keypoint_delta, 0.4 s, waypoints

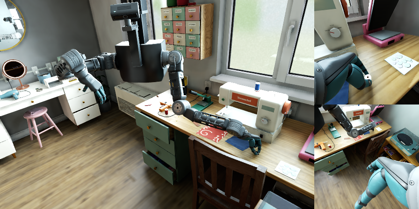R -376 405 924, -33 87 37, 87 43 -23, 96, tips 15 -12 123, 21 106 124, 4 106 125, -13 107 122. L 512 827 854, 21 91 -35, -86 1 -51, 5, tips 15 -33 124, 15 -62 125, 7 -44 69, -10 -40 61. Base. Camera 1616, -4 47 88, 100 9 0

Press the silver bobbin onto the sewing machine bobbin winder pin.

R500499500500501500500500499i500500500r500500500 L500410510504500503496500497t502481493i503518493m500500497r500500497 B500500500
